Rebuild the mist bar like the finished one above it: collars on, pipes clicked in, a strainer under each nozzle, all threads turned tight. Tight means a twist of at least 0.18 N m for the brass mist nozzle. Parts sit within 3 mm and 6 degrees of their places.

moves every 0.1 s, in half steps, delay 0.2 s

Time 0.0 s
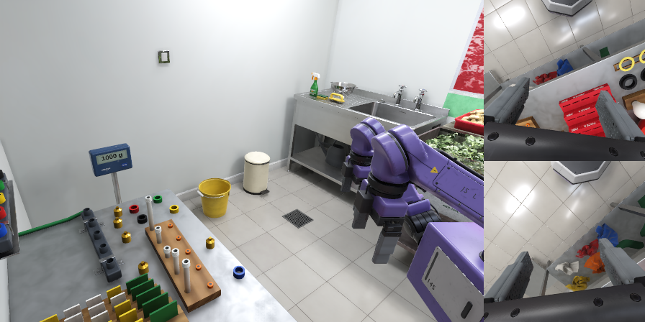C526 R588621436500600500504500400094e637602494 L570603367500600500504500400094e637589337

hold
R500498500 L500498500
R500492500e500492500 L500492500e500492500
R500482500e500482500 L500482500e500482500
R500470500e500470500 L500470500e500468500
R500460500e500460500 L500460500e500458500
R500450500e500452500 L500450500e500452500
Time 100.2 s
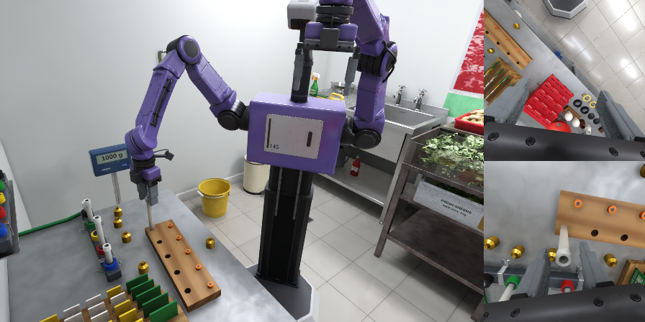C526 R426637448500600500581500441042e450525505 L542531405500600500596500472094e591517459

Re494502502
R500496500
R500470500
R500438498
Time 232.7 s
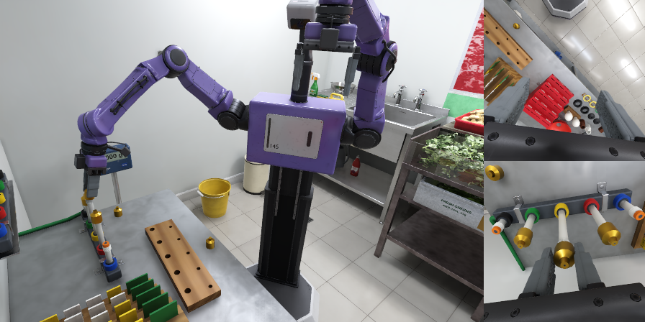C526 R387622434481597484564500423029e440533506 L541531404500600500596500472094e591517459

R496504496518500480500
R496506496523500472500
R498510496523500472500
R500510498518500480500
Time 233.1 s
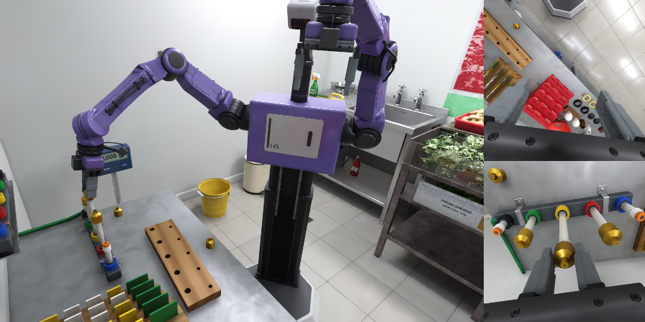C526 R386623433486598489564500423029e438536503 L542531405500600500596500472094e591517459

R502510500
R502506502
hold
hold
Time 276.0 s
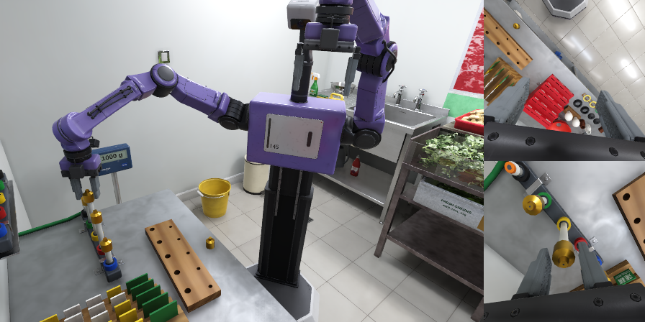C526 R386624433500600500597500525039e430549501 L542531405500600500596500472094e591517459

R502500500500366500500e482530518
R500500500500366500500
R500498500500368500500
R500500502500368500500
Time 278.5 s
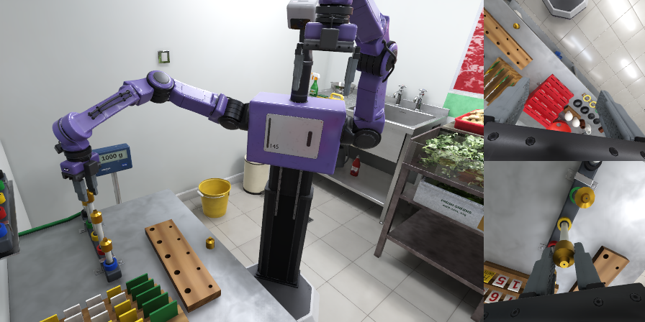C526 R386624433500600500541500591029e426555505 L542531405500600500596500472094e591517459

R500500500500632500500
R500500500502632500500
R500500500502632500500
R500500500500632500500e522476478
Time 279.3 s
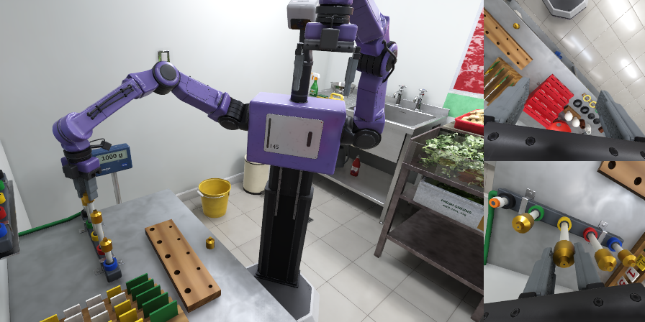C526 R386625433500600500590500457029e433545498 L542531405500600500596500472094e591517459

R502500500500634500500e525484471
R500500500500632500500
R500500500500632500500
R500500500500632500500
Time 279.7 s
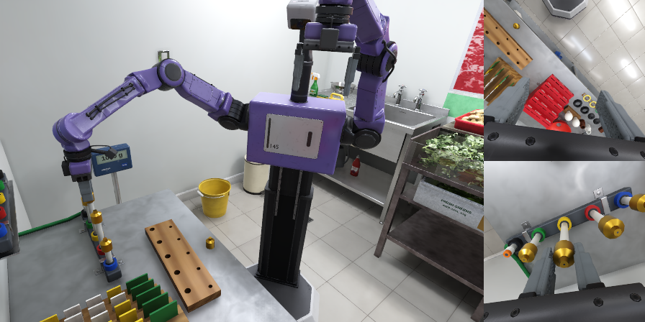C526 R386625433500600500533500405029e438542493 L541531405500600500596500472094e591517459

R502500500500632500500
R502500500500632500500
R500500500500632500500
R500500500500632500500
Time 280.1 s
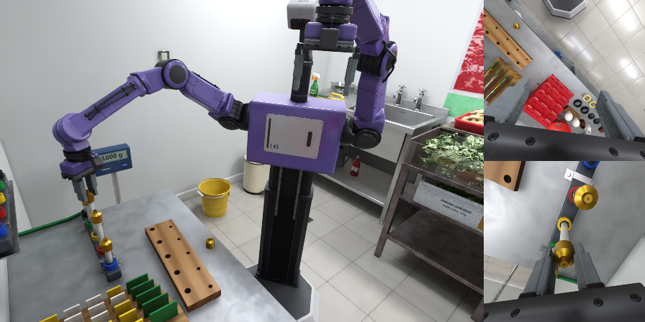C526 R386625433500600500456500410029e442540487 L542531405500600500596500472094e591517459

R500498500500632502500e521498474
R500498500500632502500
R500498500500632502500
R500498500500626500500
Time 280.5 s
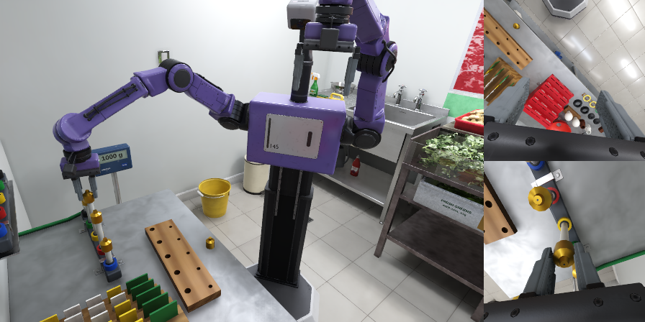C526 R386625433500600500405500468029e447540481 L542531405500600500596500472094e591517459

R500498500500588502500
R500498500500546502500
hold
hold
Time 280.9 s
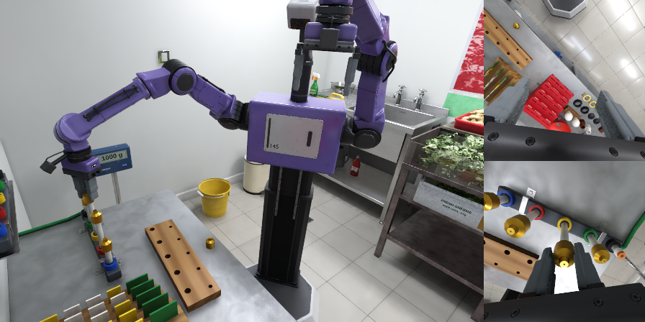C526 R386625433500600500406500533029e450540477 L542531405500600500596500472094e591517459

hold
R498498500500500500510
hold
R500500500
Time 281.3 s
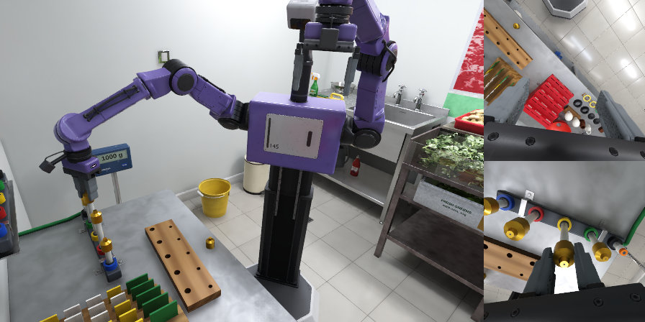C526 R386625433500600500407500536031e451540477 L541531405500600500596500472094e591517459

hold
R502500500500492502500
R502500500500456500500
R500500500500414500500
R500500500500382500500
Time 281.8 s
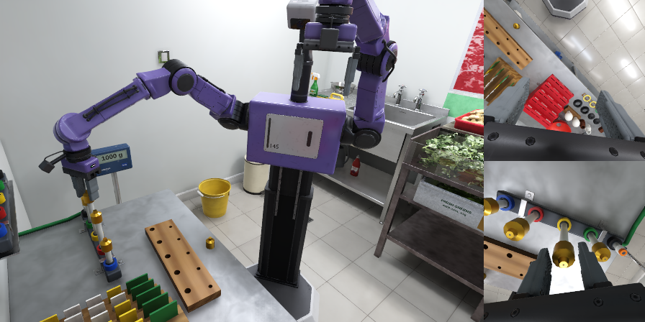C526 R386625433500600500406500535039e451540477 L541531405500600500596500472094e591517459

R498500500500370500500
R500500500500368500500
R500500500500366500500
R502498500500366500500
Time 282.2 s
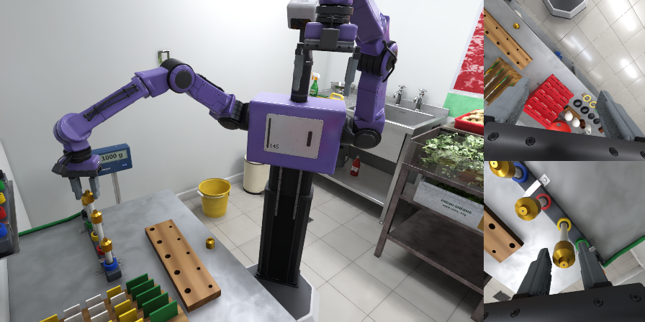C526 R386625433500600500403500477039e448539481 L541531405500600500596500472094e591517459

R502498500500366500500
R502500500500368500500e471506537
R500500500500368500500
R500500500500368500500
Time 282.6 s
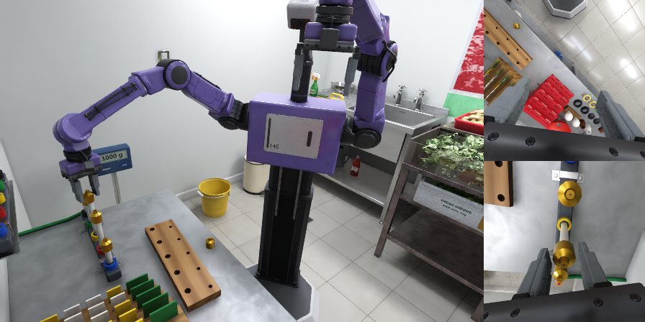C526 R386625433500600500449500414039e444540486 L542531405500600500596500472094e591517459

R500500500500368500500
R502500500500366500500
R502500500500366500500e471520533
R502500500500366500500
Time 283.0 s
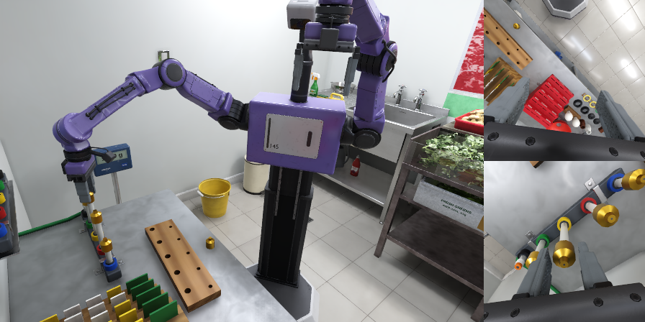C526 R386625433500600500525500403039e439541492 L541531405500600500596500472094e591517459

R500500500500368500500
R500500500500368500500
R500500500500368500500e473528527
R502500500500368500500
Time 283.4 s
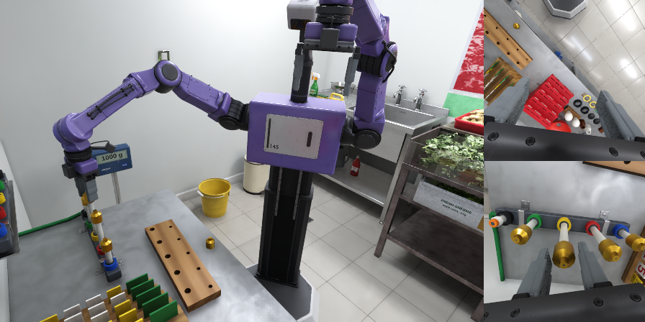C526 R386625433500600500587500451039e434545497 L542531405500600500596500472094e591517459

R500500500500368500500
R500500500500368500500
R500500500500368500500
R502500500500366500500e480530518
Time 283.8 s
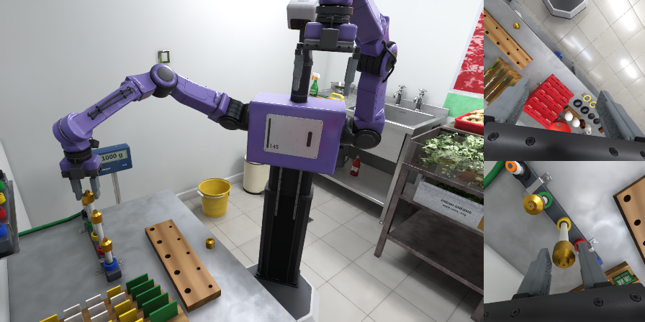C526 R386625433500600500596500527039e430549502 L541531405500600500596500472094e591517459

R502500500500366500500
R500500500500368500500
R500498500500368500500
R500500500500368500500
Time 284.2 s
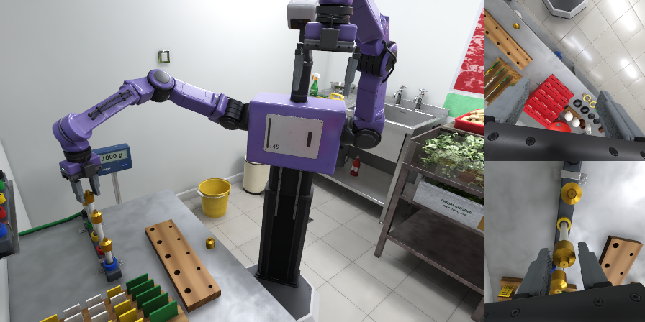C526 R386625433500600500547500588039e426554505 L542531405500600500596500472094e591517459

R500500500500374500500
R500500502500412500500
R500498500500454500500
hold
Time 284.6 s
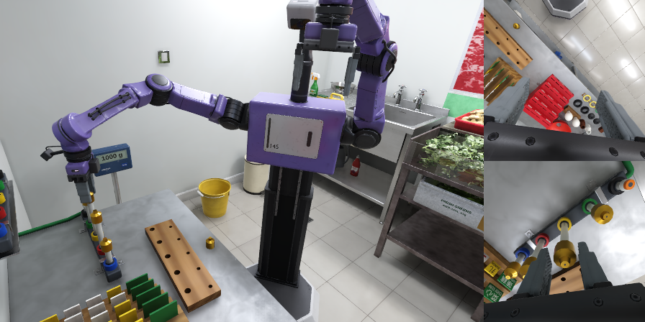C526 R386625433500600500471500596039e425558506 L542531405500600500596500472094e591517459

hold
R502500500
R502500500500500500483
hold
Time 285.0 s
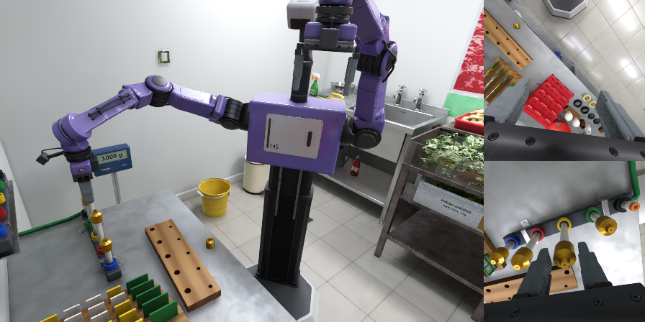C526 R386625433500600500453500588039e424559506 L542531405500600500596500472094e591517459

hold
R500500500
R500500500500508500500
R500500500500544500500e500500502
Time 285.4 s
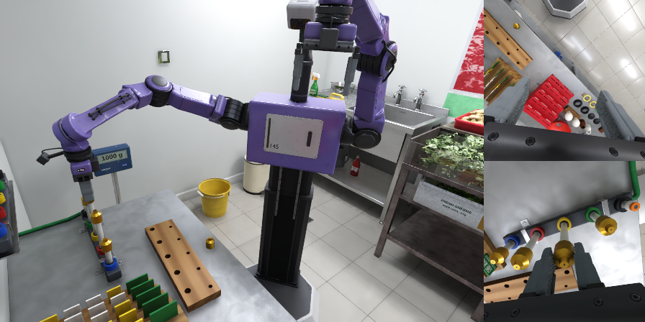C526 R386625433500600500452500588029e424559507 L541531405500600500596500472094e591517459

R500500500500588500490
R500500500500620500500
R500500500500632500500
R502500500500632500500
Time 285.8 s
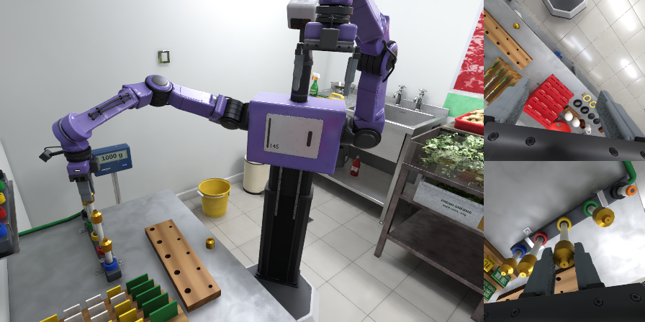C526 R386625433500600500482500598029e424558506 L541531405500600500596500472094e591517459

R500500500500634500500
R500500500500634500500e514476486
R500500500500634500500
R500500500502634500500
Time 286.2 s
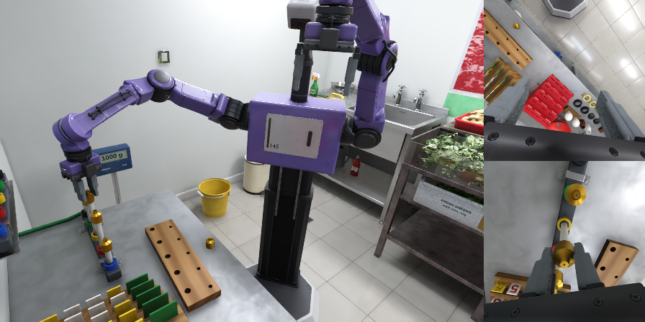C526 R386625433500600500557500582029e427554505 L542531405500600500596500472094e591517459

R500500500502634500500
R500500500502634500500e522474478
R500500500500632500500
R500500500500632500500
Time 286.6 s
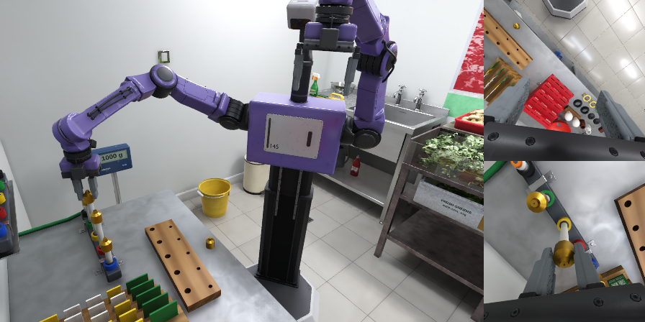C526 R386625433500600500599500516029e430549501 L542531405500600500596500472094e591517459

R500500500500634500500
R500500500500634500500
R500500500502634500500e527482471
R500500500502634500500
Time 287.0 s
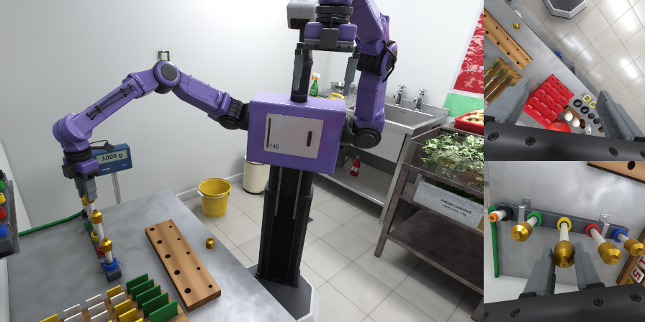C526 R386625433500600500580500440029e434545497 L541531405500600500596500472094e591517459

R500500500500634500500
R500500500500634500500
R500500500500632500500
R500500500500632500500
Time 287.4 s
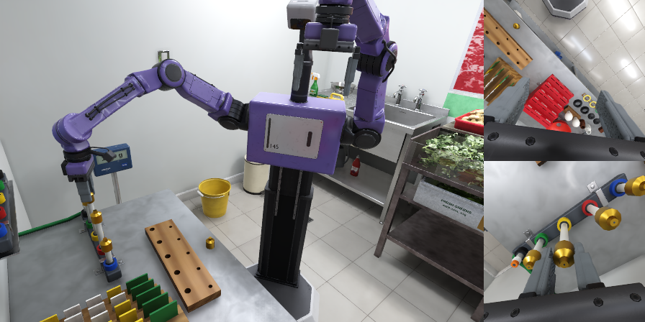C526 R386625433500600500513500401029e438542492 L541531405500600500596500472094e591517459

R500500500502634500500
R500500500502634502500e525496469
R500500500502634502500
R500500500500634500500
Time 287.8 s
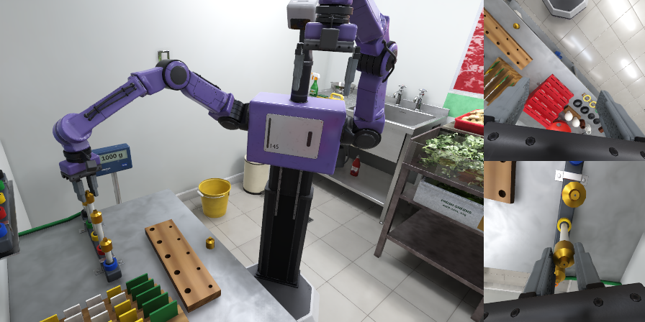C526 R386625433501600500438500422029e443540486 L542531405500600500596500472094e591517459

R500500500500634500500
R500500500500634500500
R500500500502626500500
R500498500500588500500
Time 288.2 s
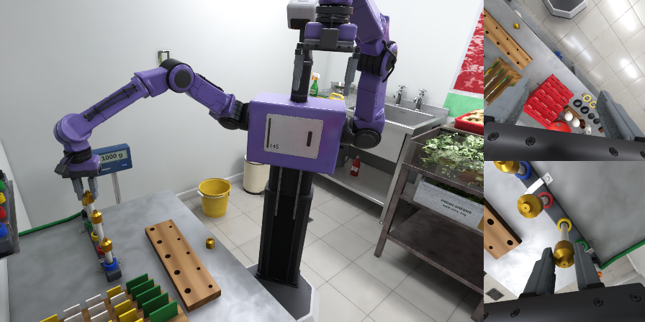C526 R386625433500600500400500490029e448540481 L542531405500600500596500472094e591517459

R500498500500546500500
hold
hold
hold
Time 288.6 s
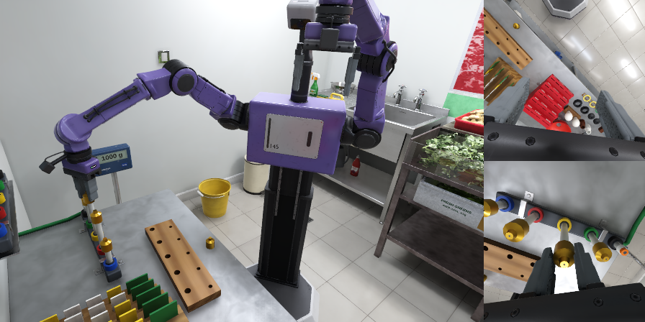C526 R386625433500600500408500538029e451540477 L541531405500600500596500472094e591517459

R500498500500500500510
hold
hold
hold
R500500500500492500500
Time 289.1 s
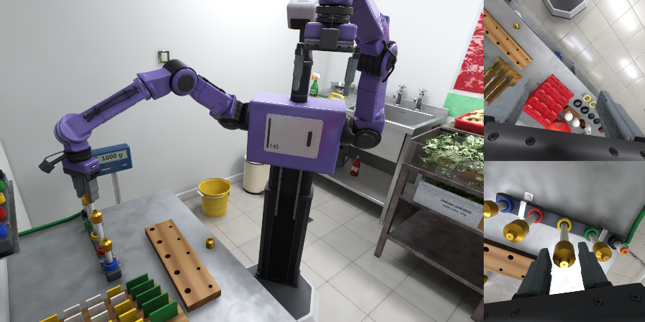C526 R386625433500600500408500539039e451540477 L542531405500600500596500472094e591517459

R500500500500456500500
R500500500500414500500
R500500500500382500500
R500500500500370500500
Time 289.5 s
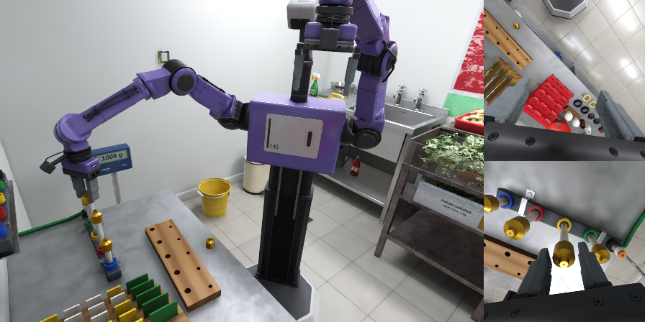C526 R386625433500600500403500526039e451540477 L542531405500600500596500472094e591517459

R500500500500368500500
R502500500500366500500
R502500500500366500500
R502500500500368500500e471504537
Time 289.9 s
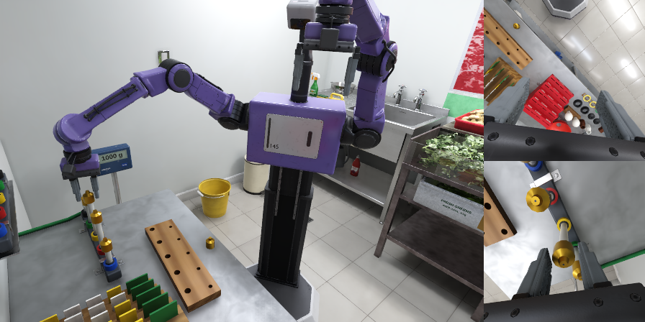C526 R386625433500600500412500452039e447540481 L541531405500600500596500472094e591517459

R500500500500368500500
R500500500500368500500
R500500500500368500500
R500500500500368500500
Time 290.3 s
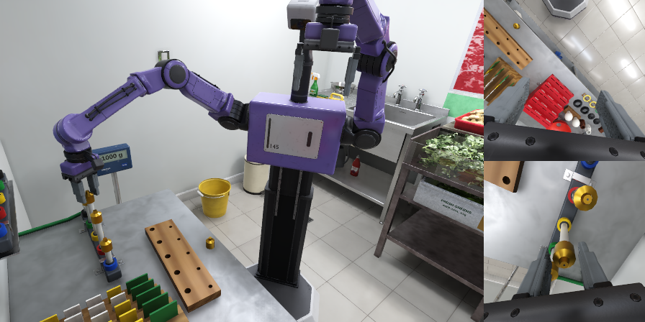C526 R386625433500600500473500404039e442540487 L542531405500600500596500472094e591517459

R502500500500368500500
R502500500500368500500e469518535
R502500500500368500500
R500498500500368500500
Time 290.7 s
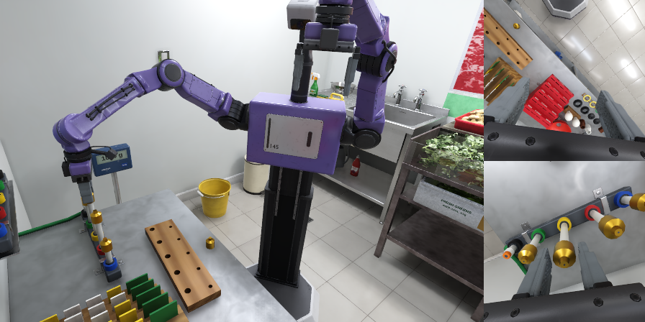C526 R386625433500600500550500413039e438542493 L541531405500600500596500472094e591517459

R500500500500368500500
R500500500500368500500
R502500500500368500500e475530527
R502500500500368500500
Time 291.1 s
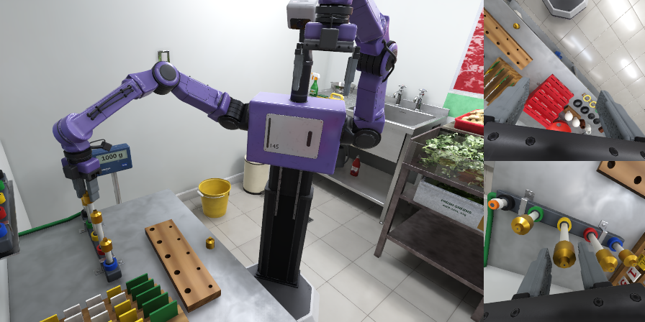C526 R386625433500600500597500474039e433545498 L541531405500600500596500472094e591517459

R500500500500368500500
R500500500500368500500
R500500500500368500500
R502500500500368500500
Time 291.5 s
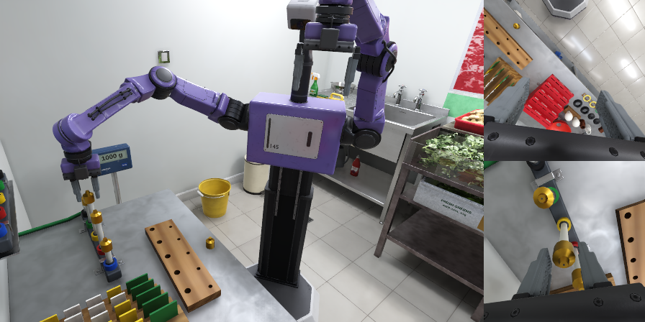C526 R386625433500600500586500551039e429550502 L541531405500600500596500472094e591517459

R502500500500368500500e484528516
R500498500500368500500
R500500502500368500500
R500500500500376500500
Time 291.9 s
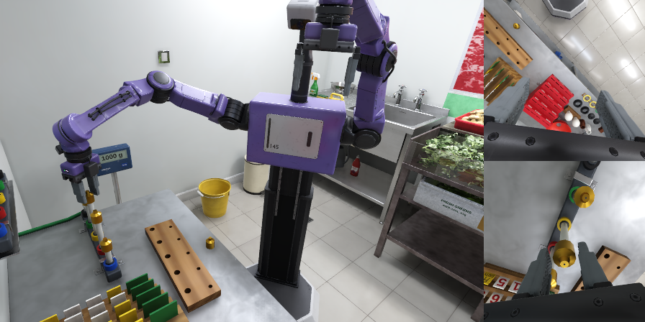C526 R386625433500600500524500597039e426555505 L542531405500600500596500472094e591517459

R500500500500412500500
R500498500500454500500
R500500500
hold
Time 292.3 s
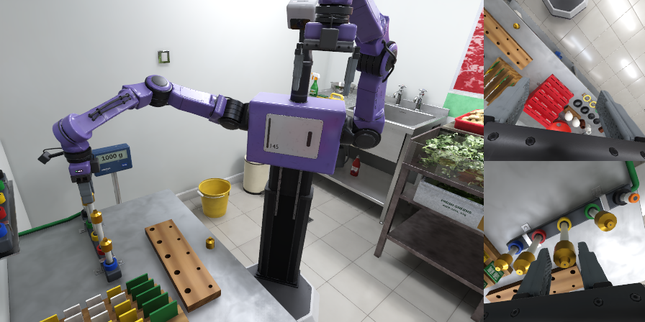C526 R386625433500600500460500592039e424559506 L541531405500600500596500472094e591517459

hold
R500500500500500500483
hold
hold
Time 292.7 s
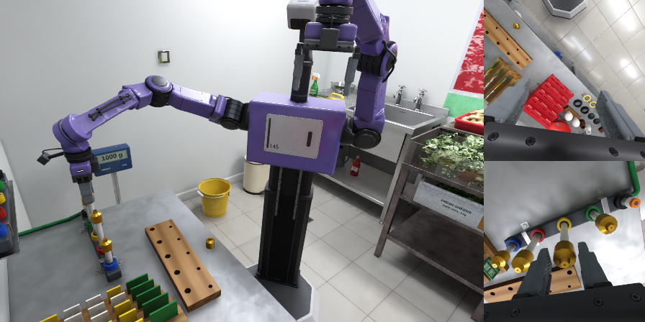C526 R386625433500600500457500590039e424559506 L542531405500600500596500472094e591517459

hold
R500498500500508500500
R500500500500544500490
R502500500500586500500e504490498
R502500500500616500500
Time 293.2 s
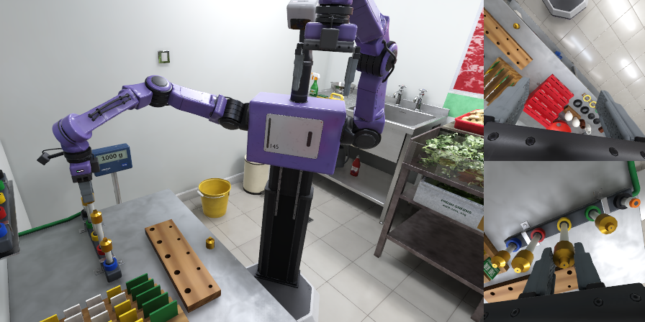C526 R386625433500600500458500591029e424559506 L542531405500600500596500472094e591517459

R502500500500628500500
R500500500500630500500
R500500500500632500500
R500500500500632500500e514476486
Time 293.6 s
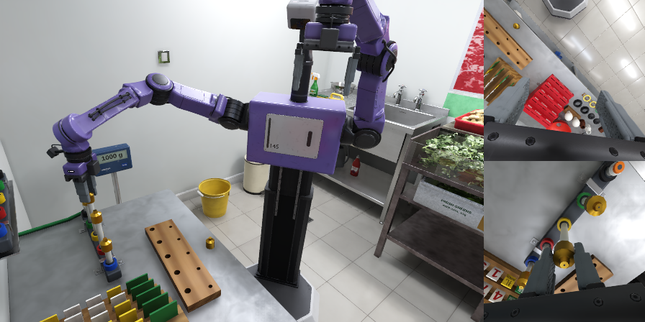C526 R386625433500600500515500599029e425556506 L541531405500600500596500472094e591517459

R500500500500632500500
R500500500500630500500
R500500500502630500500
R500500500502630500500e522474476
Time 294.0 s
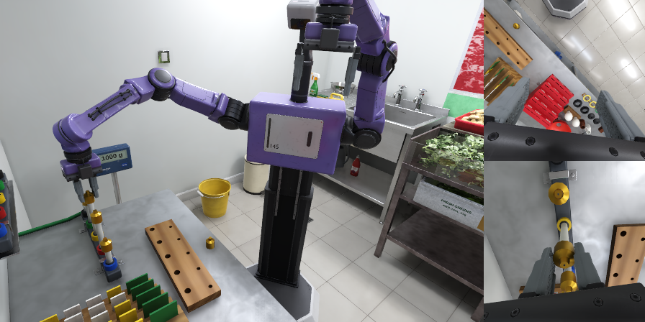C526 R386625433500600499581500559029e428552503 L542531405500600500596500472094e591517459

R500500500502632500500
R500500500500632500500
R500500500500632500500
R500500500500630500500e525480473
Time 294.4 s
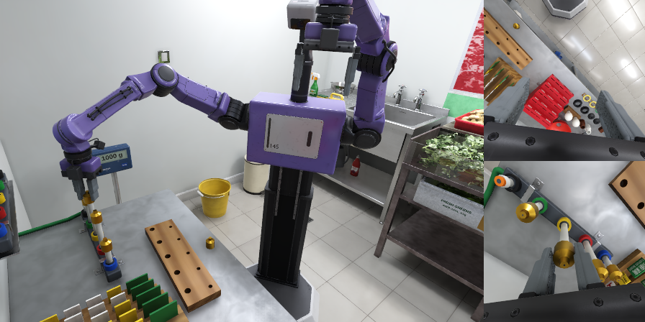C526 R386626433500600500599500486029e431547499 L542531405500600500596500472094e591517459

R500498500502630500500
R500498500502630500500
R500498500500632500500
R500498500500632500500
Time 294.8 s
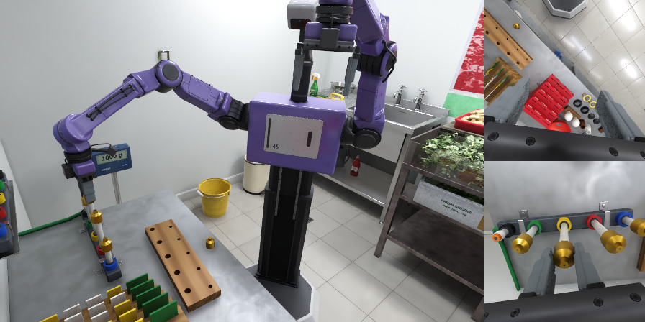C526 R386626433500600500560500420029e436543494 L542531405500600500596500472094e591517459

R500498500500632500500e525488469
R500498500500630500500
R500498500500630502500
R500498500500630502500
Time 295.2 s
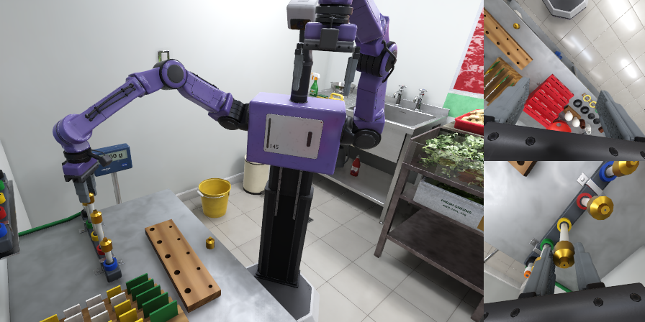C526 R386626433500600500485500401029e441541489 L541531405500600500596500472094e591517459

R500498500502632500500
R500498500500632500500
R500498500500624500500
R500498500500588502500
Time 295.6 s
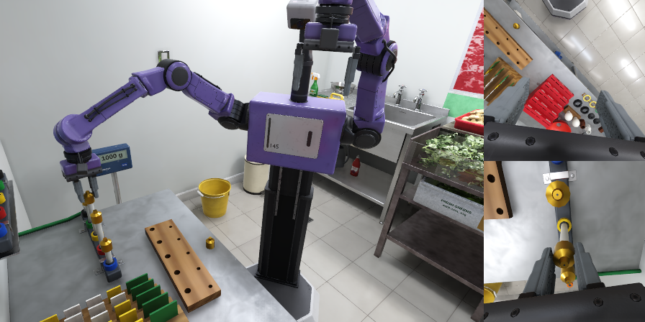C526 R386626433500600500420500440029e445540483 L541531405500600500596500472094e591517459

hold
R500498500500516500500
hold
hold
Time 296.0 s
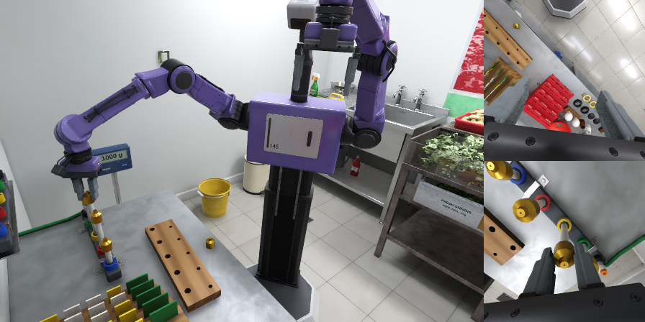C526 R386626433500600500400500492029e449540479 L542531405500600500596500472094e591517459

R500498500500502500521
hold
hold
hold
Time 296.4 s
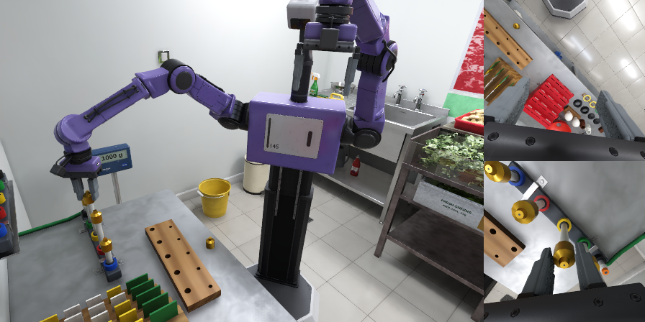C526 R386626433500600500400500494046e449540479 L541531405500600500596500472094e591517459

R500496502500498500500
R504468502500484500500e498486516
R508436504500468500500
R528406507500458500500
R550398517500454500500
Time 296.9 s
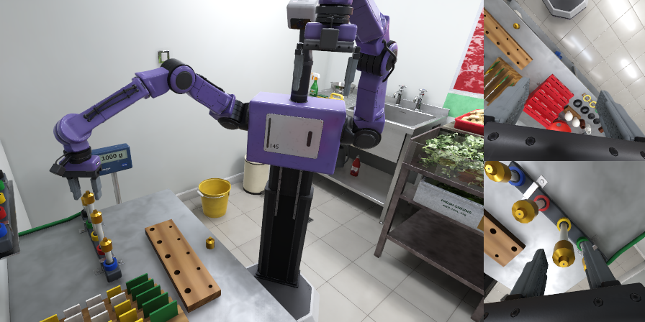C526 R386624433500600500400500492050e449539480 L541531405500600500596500472094e591517459

R583426526500452500500
R607468534500452500500
R621516538502452500500
R623546536502452498500
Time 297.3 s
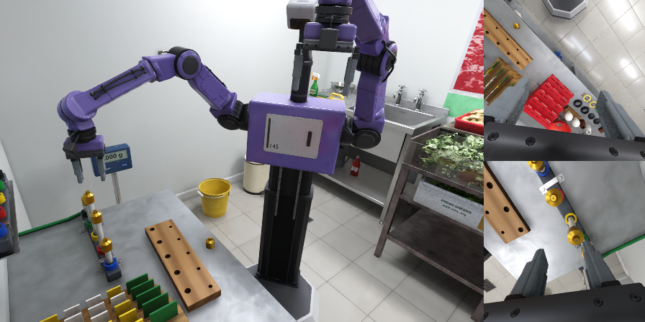C526 R393609435500600499406499466050e454529487 L541531405500600500596500472094e591517459

R621566532502452498500e541466537
R619572526502452498500e531476529
R618574520500452500500
R620572514500454500500
